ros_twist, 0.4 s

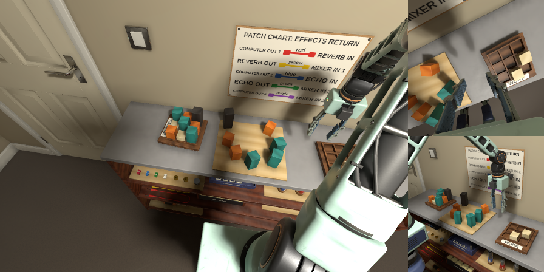R 500 -217 985, 0 0 -100, -16 -99 1, 58. Base. Camera -8 147 1569, 58 10 -81, 16 -99 0

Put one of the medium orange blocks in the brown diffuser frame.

twist: {linear: {x: 0.113, y: 0.219, z: -0.020}, angular: {x: 0.01, y: -0.01, z: -0.39}}
gripper: {position: 0.058}
cmd_vel: {linear: {x: 0.000, y: 0.000}, angular: {z: 0.000}}
